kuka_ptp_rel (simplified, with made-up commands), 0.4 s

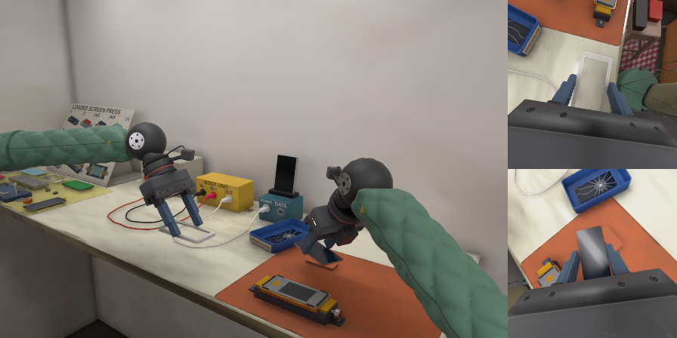R joints 80 24 -67 102 -90 73 -9, 752 141 934, 7 61 -79, 99 -10 0, 48. L joints -28 95 41 133 -65 65 -24, 550 342 950, 21 -52 -83, -93 -37 0, 58. Torso joints 463. Camera 234 -439 1297, 51 82 -25, 85 -53 0

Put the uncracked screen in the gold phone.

R: PTP_REL {A1 -1.94, A2 2.89, A3 2.08, A4 4.64, A5 8.92, A6 4.61, A7 -13.71}
R: GRIP(39.7)
L: PTP_REL {A1 0.00, A2 -0.10, A3 -0.01, A4 -0.02, A5 -0.01, A6 0.05, A7 -0.07}
L: GRIP(48.0)
